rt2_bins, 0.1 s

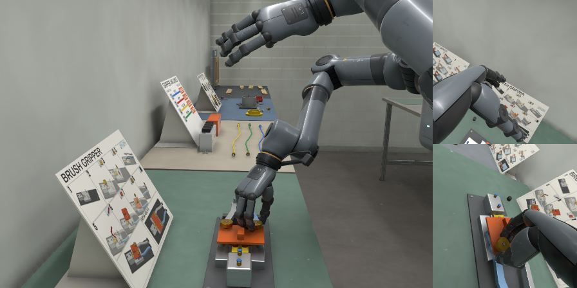R 505 -109 79, -1 -2 -100, 73 68 -2, 30, tips 16 23 124, 26 70 125, 6 69 124, -13 41 61. L 539 2 501, 49 -68 -55, -80 -60 4, 96, tips 17 13 122, 29 -106 123, 6 -107 125, -18 -107 121. Base. Camera 599 853 505, 0 -97 -23, -100 0 0

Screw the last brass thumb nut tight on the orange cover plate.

0 128 127 128 128 129 145 176 128 128 128 128 128 128 128 128 128 128 128 128 128 128 128 128 128 128 0 128 128 128 128 128 128 128 128 128 128 128 128 128 128 128
